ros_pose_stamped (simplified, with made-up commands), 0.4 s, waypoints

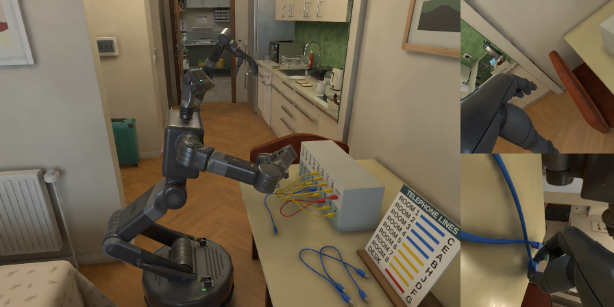R 436 55 807, 6 76 -65, -100 8 0, 0, tips 15 37 124, 17 59 125, 7 44 66, -10 40 58, -21 40 53. L 400 300 1265, 0 0 -100, -100 0 0, 96, tips 15 12 123, 21 -106 124, 4 -106 125, -13 -107 122, -28 -104 102. Base. Camera 50 -1405 1557, 14 91 -40, 99 -16 -2
right_pose: {position: {x: 0.4357, y: 0.0545, z: 0.8075}, orientation: {x: -0.618, y: 0.667, z: 0.283, w: 0.305}}
right_gripper: {position: 0.0000}
right_thumb: {thumb_x: 0.0151, thumb_y: 0.0366, thumb_z: 0.1240}
right_index: {index_x: 0.0165, index_y: 0.0585, index_z: 0.1250}
right_middle: {middle_x: 0.0066, middle_y: 0.0440, middle_z: 0.0663}
right_ring: {ring_x: -0.0099, ring_y: 0.0395, ring_z: 0.0581}
right_little: {little_x: -0.0211, little_y: 0.0399, little_z: 0.0528}
left_pose: {position: {x: 0.3999, y: 0.3005, z: 1.2654}, orientation: {x: 0.707, y: -0.707, z: 0.000, w: 0.001}}
left_gripper: {position: 0.0960}
left_thumb: {thumb_x: 0.0150, thumb_y: 0.0120, thumb_z: 0.1231}
left_index: {index_x: 0.0211, index_y: -0.1057, index_z: 0.1242}
left_middle: {middle_x: 0.0040, middle_y: -0.1062, middle_z: 0.1253}
left_ring: {ring_x: -0.0125, ring_y: -0.1069, ring_z: 0.1215}
left_little: {little_x: -0.0281, little_y: -0.1044, little_z: 0.1022}
base: {forward: 0.0000, left: 0.0000, turn_left: 0.000}

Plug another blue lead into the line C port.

right_pose: {position: {x: 0.4337, y: 0.0534, z: 0.8961}, orientation: {x: -0.622, y: 0.665, z: 0.280, w: 0.304}}
right_gripper: {position: 0.0001}
right_thumb: {thumb_x: 0.0161, thumb_y: 0.0482, thumb_z: 0.1205}
right_index: {index_x: 0.0175, index_y: 0.0465, index_z: 0.1209}
right_middle: {middle_x: 0.0066, middle_y: 0.0451, middle_z: 0.0627}
right_ring: {ring_x: -0.0105, ring_y: 0.0413, ring_z: 0.0564}
right_little: {little_x: -0.0213, little_y: 0.0415, little_z: 0.0510}
left_pose: {position: {x: 0.3997, y: 0.3011, z: 1.2654}, orientation: {x: 0.707, y: -0.707, z: 0.000, w: 0.001}}
base: {forward: -0.0002, left: -0.0003, turn_left: 0.000}
